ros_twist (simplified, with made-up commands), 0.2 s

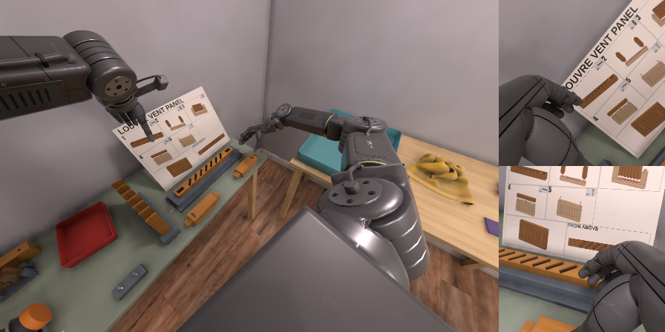R 514 -393 934, -15 66 -74, 97 23 0, 66, tips 12 0 105, 18 78 105, 3 79 105, -10 80 102, -24 80 90. L 563 -76 1159, 0 0 -100, -100 0 0, 81, tips 13 10 103, 18 -89 104, 3 -90 105, -11 -90 102, -24 -88 86. Base. Head -41 50. Camera 112 -53 1435, 48 -42 -77, -65 -76 0

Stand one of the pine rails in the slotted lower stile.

right_twist: {linear: {x: -0.002, y: -0.001, z: -0.136}, angular: {x: -0.02, y: -0.03, z: -0.04}}
right_gripper: {position: 0.066}
right_thumb: {thumb_x: 0.000, thumb_y: 0.000, thumb_z: 0.000}
right_index: {index_x: 0.000, index_y: 0.000, index_z: 0.000}
right_middle: {middle_x: 0.000, middle_y: 0.000, middle_z: 0.000}
right_ring: {ring_x: 0.000, ring_y: 0.000, ring_z: 0.000}
right_little: {little_x: 0.000, little_y: 0.000, little_z: 0.000}
left_twist: {linear: {x: 0.000, y: 0.000, z: 0.000}, angular: {x: 0.00, y: 0.00, z: 0.00}}
left_gripper: {position: 0.081}
left_thumb: {thumb_x: 0.000, thumb_y: 0.000, thumb_z: 0.000}
left_index: {index_x: 0.000, index_y: 0.000, index_z: 0.000}
left_middle: {middle_x: 0.000, middle_y: 0.000, middle_z: 0.000}
left_ring: {ring_x: 0.000, ring_y: 0.000, ring_z: 0.000}
left_little: {little_x: 0.000, little_y: 0.000, little_z: 0.000}
cmd_vel: {linear: {x: 0.000, y: 0.000}, angular: {z: 0.00}}
head: {pan: 0.00, tilt: 0.00}
